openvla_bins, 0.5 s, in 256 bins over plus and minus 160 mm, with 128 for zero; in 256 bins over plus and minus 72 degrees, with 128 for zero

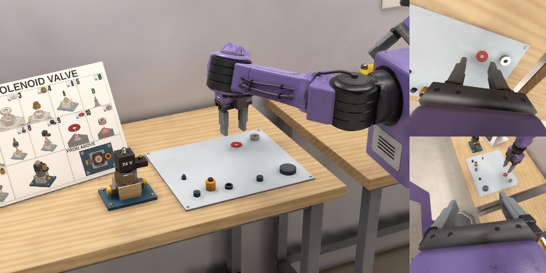R 431 -179 1652, -73 63 28, -19 -57 80, 94. L 82 -24 1948, 2 89 46, 87 -24 42, 50. Base. Camera 1782, -2 -89 -46

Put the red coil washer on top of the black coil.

128 128 128 128 128 128 255 131 135 134 128 128 128 135 128 128 128
